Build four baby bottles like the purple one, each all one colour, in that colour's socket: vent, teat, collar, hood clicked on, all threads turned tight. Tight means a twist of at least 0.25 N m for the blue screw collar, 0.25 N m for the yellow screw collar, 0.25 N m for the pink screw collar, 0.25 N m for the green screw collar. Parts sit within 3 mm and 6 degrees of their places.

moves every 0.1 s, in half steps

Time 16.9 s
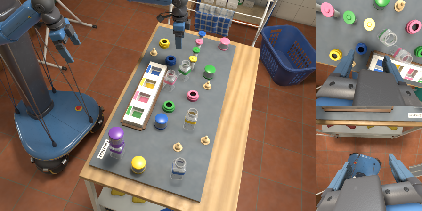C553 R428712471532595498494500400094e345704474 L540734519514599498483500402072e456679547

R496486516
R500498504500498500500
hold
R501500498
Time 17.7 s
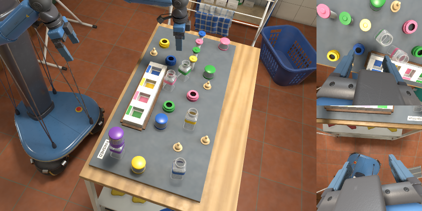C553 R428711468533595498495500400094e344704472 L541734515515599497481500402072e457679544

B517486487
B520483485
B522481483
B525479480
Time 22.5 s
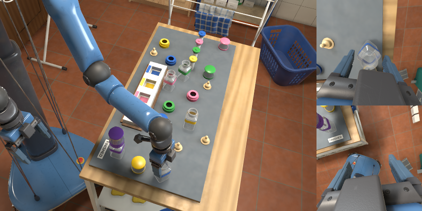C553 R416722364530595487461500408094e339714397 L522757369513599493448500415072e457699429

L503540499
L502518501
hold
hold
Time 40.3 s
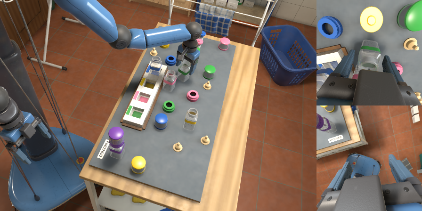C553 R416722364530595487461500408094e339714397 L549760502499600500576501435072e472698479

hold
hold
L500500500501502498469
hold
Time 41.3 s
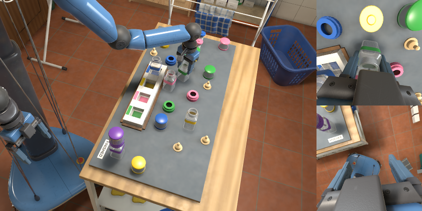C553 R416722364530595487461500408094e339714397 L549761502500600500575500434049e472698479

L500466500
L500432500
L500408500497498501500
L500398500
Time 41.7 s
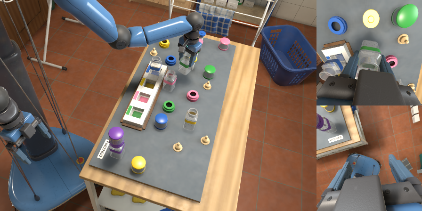C553 R416722364530595487461500408094e339714397 L549746502500600500576500435049e472698479

L498392499501500498500
L493398496504502493500
L473422478505510482500
L452448459509520471500
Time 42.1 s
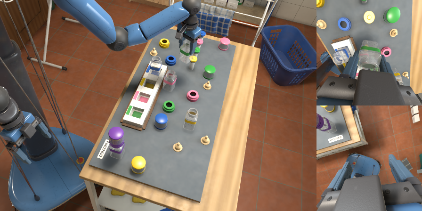C553 R416722364530595487461500408094e339714397 L545726498511599503572494431049e470699478

L436480442509530475500
L428508428507536488500
L428526423505540498500
L429532421503542502500
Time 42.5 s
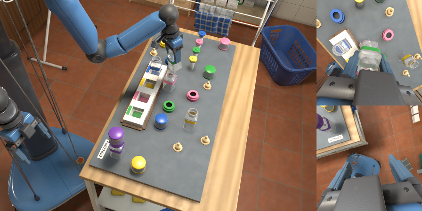C553 R416722364530595487461500408094e339714397 L531727485520598504553493415049e451709470

L429532421503544504500
L431530422504544505500
L430530420503544506500
L429530419502542508500
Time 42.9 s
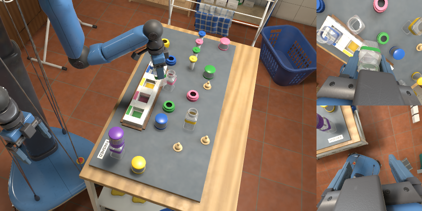C553 R416722364530595487461500408094e339714397 L514735465517598500518497402049e435714465

L430528420502544508500
L433528419501544510500
L433532419502544513500
L435536420502542513500
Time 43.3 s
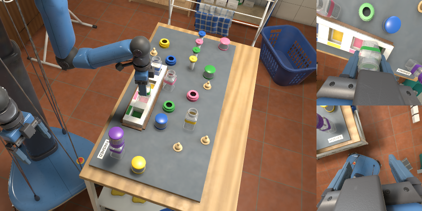C553 R416722364530595487461500408094e339714397 L499741447509600498484500401049e423714464

L453544437503532515500
L474552460505520516500
L490536481503510511500
L498514492500504504500
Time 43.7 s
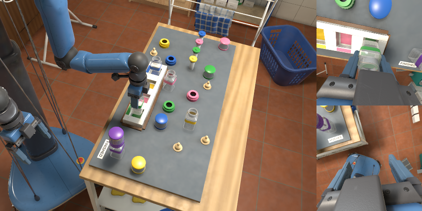C553 R416722364530595487461500408094e339714397 L493750439500600500471500404049e421714465

L501502498
hold
hold
hold
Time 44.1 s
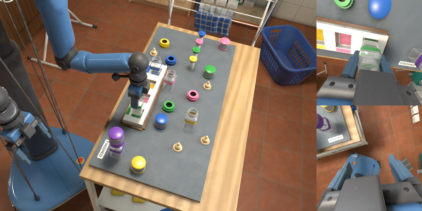C553 R416722364530595487461500408094e339714397 L494750439500600500471500404049e422714465

L500498500
hold
hold
L498514499
L498528499500502500500
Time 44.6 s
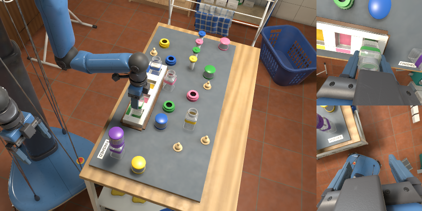C553 R416722364530595487461500408094e339714397 L494751439500600500471500404049e421714465

L498530499
L498526499
R500500500 L500524500
L500520500
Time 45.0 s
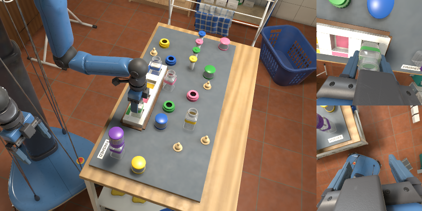C553 R416722364530595487461500408094e339714397 L493757439500600500470500405049e420714465

L499512502
hold
hold
hold
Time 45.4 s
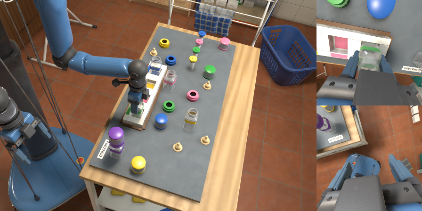C553 R416722364530595487461500408094e339714397 L493759439500600500470500405049e419714465

L500502500502500501516
hold
hold
hold
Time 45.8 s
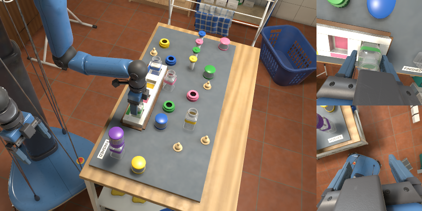C553 R416722364530595487461500408094e339714397 L493759439500600500470500405065e419714465

L500494500
L500468500
L504440500
L524426498498496492500
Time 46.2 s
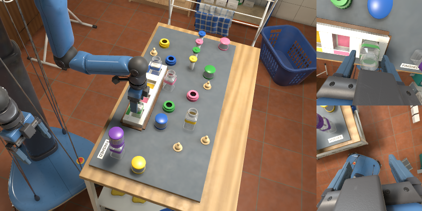C553 R416722364530595487461500408094e339714397 L494752439500600500470500405065e421714465

L550430493494492485507
L575460489496488491500
L594490484500486500500
L601504483502486508500
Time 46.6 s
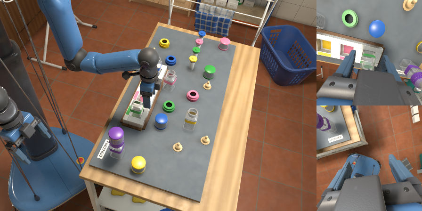C553 R416722364530595487461500408094e339714397 L509743436506600498478500402072e435713460

L601506483503486511500
L601506483502486508500
L598506484501486503500
L598506484500486500500
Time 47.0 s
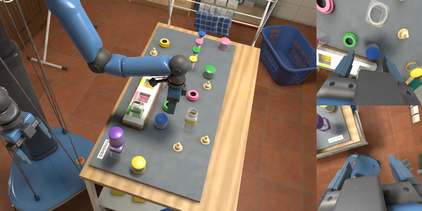C553 R416722364530595487461500408094e339714397 L532745433499600500489500401072e458706454

L597506486500486500500
L587504487500488500500
L569504488499490497500
L538504494
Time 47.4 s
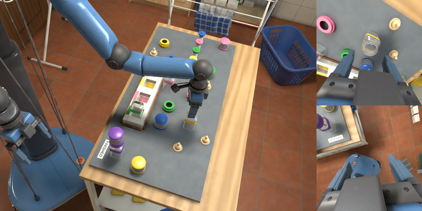C553 R416722364530595487461500408094e339714397 L549745430498600501497501400072e475696450

hold
L498498499
hold
L498500499500500500500
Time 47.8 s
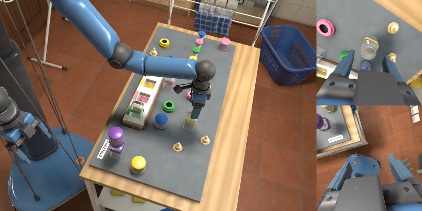C553 R416722364530595487461500408094e339714397 L552746430500600500499500400072e476695450

L500500500
L502512501500506500500
L502534501500516500500
L502552501500526500500
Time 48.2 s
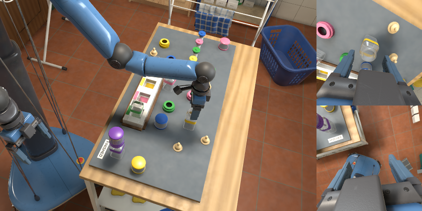C553 R416722364530595487461500408094e339714397 L552749430499600500493500400072e475695450

L502558501498530499500
L501550503498526499500
L499534502501518498500
L500518500501510498500
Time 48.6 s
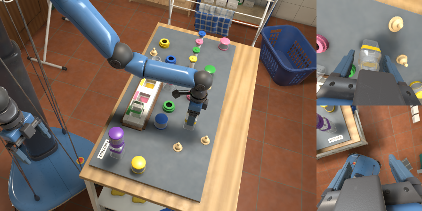C553 R416722364530595487461500408094e339714397 L553760430500600500474500403072e476695450

L498508499
L500500500
hold
L500498500500500500469
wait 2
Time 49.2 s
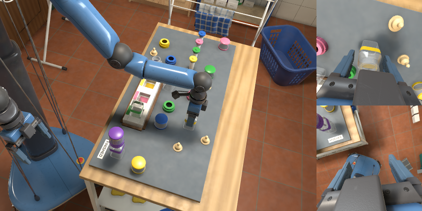C553 R416722364530595487461500408094e339714397 L553761430500600500473500404072e475695450

hold
hold
hold
hold
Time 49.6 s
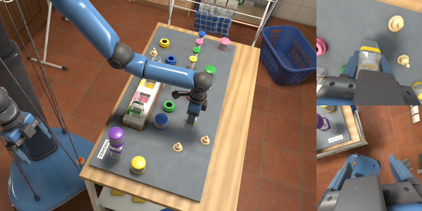C553 R416722364530595487461500408094e339714397 L553761430500600500473500404049e475695450

hold
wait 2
L494468506
L486440517
L466440540
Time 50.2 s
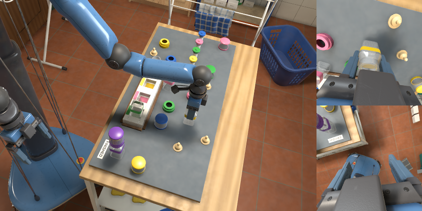C553 R416722364530595487461500408094e339714397 L551753433501600500472500404049e473697451

L444452563499500502500
L432466577
L430474580
L430478580
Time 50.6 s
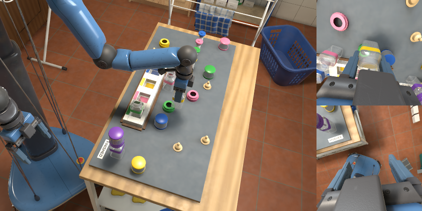C553 R416722364530595487461500408094e339714397 L536745449501600499472500404049e461706459

L428480579502502501500
L427480576501502494500
L427480574501500487500
L427480574502500485500
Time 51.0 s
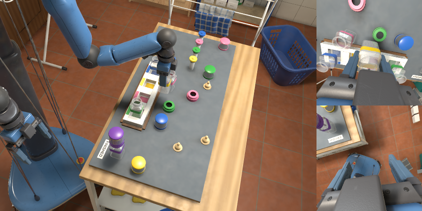C553 R416722364530595487461500408094e339714397 L520741466508600500472502404049e444712464

L427484574504502489500
L432504572503502499500
L444526567502500508500
L470548545500500516500
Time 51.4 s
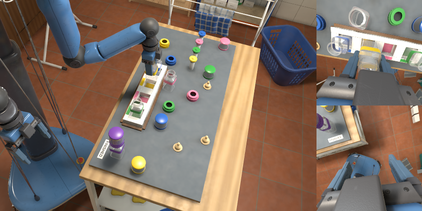C553 R416722364530595487461500408094e339714397 L506743480507600501471503404049e430714466

L495560520498500520500
L504540505
hold
L498500499500500500500
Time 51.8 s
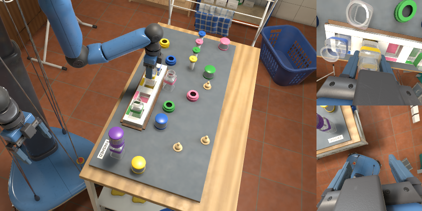C553 R416722364530595487461500408094e339714397 L507750482500600500471500404049e431714466

hold
L497500501
L499512502
L499524502499498502500
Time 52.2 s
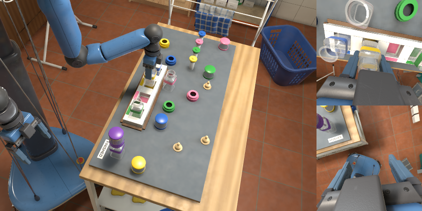C553 R416722364530595487461500408094e339714397 L507752482500600500471500404049e431714466

L498528499
L498526499
L498524499
L498520499
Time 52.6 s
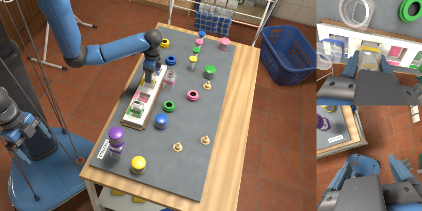C553 R416722364530595487461500408094e339714397 L507758482500600500472499404049e430714466

L500510500
hold
hold
L499500502500500500516
hold
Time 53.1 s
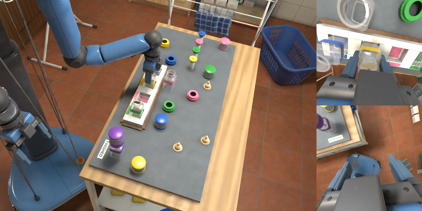C553 R416722364530595487461500408094e339714397 L507759482500600499471499404049e430714466

hold
hold
hold
hold
L501486498
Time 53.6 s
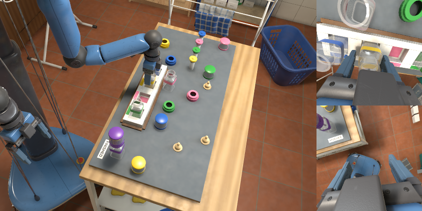C553 R416722364530595487461500408094e339714397 L506759482500600500472499404065e430714466

L501462498
L498440499501500494500
L496424500502500488500
L515436502504500489507
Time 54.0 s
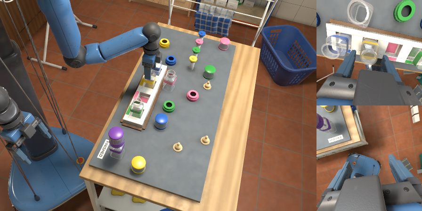C553 R416722364530595487461500408094e339714397 L506747482504600501472502404065e429714466

L552472506502500497500
L577500509499498506500
L585512511498498512500
L577512509497498510500
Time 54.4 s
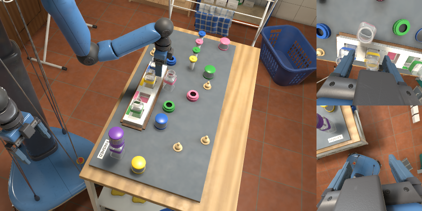C553 R416722364530595487461500408094e339714397 L521744483502600501472501404072e445711469

L562510507
L538504505500500500500
L515500502
L500498500
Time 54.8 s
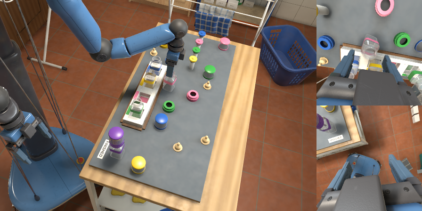C553 R416722364530595487461500408094e339714397 L530746485499600500473500404072e455708471

hold
hold
hold
hold
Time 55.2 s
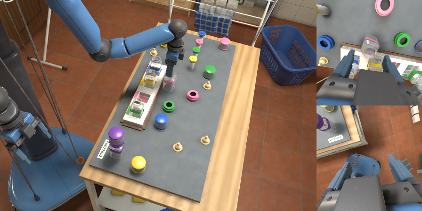C553 R416722364530595487461500408094e339714397 L530746485500600500473500404072e454708471

L502502501
hold
hold
hold
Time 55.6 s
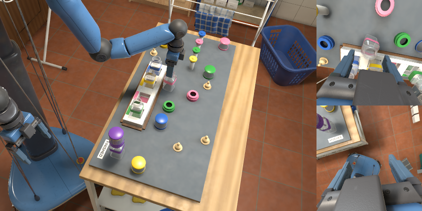C553 R416722364530595487461500408094e339714397 L530746485500600500473500404072e455708471

L500522500500506500500
L500546500500514500500
L499556497500518500500
L499554497500518500500
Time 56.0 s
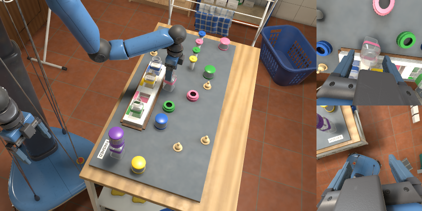C553 R416722364530595487461500408094e339714397 L530754485500600500464500407072e453709470

L499542497500514500500
L500526500500510500500
L500512500
hold
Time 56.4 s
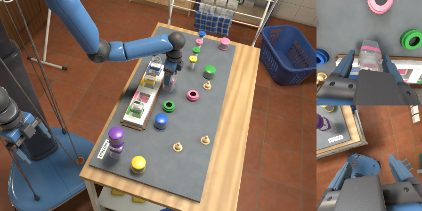C553 R416722364530595487461500408094e339714397 L531761484499600500457500410072e452709470

hold
L500500500501500498469
hold
hold
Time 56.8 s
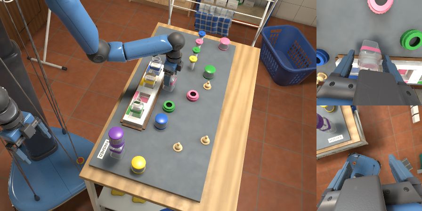C553 R416722364530595487461500408094e339714397 L530761484500600500457500410070e452709470

L500498500
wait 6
L498498499
hold
hold
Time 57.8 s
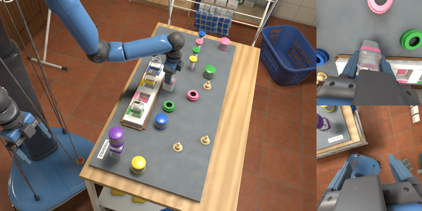C553 R416722364530595487461500408094e339714397 L530761484500600500457500410050e452709470

hold
L500470500497500501500
L498444495
L491448467500498500500
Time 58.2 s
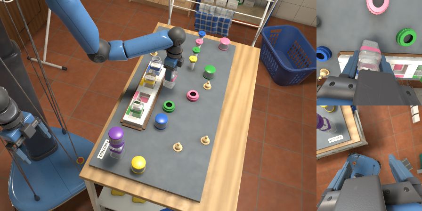C553 R416722364530595487461500408094e339714397 L530753483500600499457500410050e452709470

L482464435500494500500
L472476418500492500500
L464486418499492502500
L444492432499490502500
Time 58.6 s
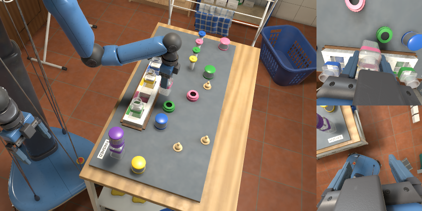C553 R416722364530595487461500408094e339714397 L523749465500600500463500407050e447711465

L426492452500490500500
L413490474499492497500
L410492493497492496500
L427506500497494501500
